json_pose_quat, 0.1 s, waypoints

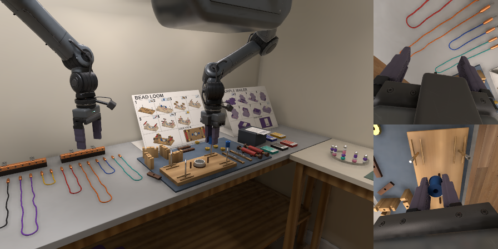R 240 -207 119, 0 0 -100, -99 -13 0, 25. L 390 240 160, 0 0 -100, 72 -70 0, 94. Base. Camera -459 417 457, 78 -56 -28, -57 -82 2
{"right": {"position": [0.240, -0.207, 0.119], "rotation": [0.000, 0.751, -0.661, 0.001], "gripper": 0.025}, "left": {"position": [0.390, 0.240, 0.160], "rotation": [0.001, 0.921, 0.390, 0.002], "gripper": 0.094}, "base": [0.000, 0.000, 0.000]}

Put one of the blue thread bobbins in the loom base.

{"right": {"position": [0.231, -0.186, 0.076], "rotation": [-0.002, 0.755, -0.656, -0.001], "gripper": 0.022}, "left": {"rotation": [-0.001, 0.922, 0.388, 0.000]}}
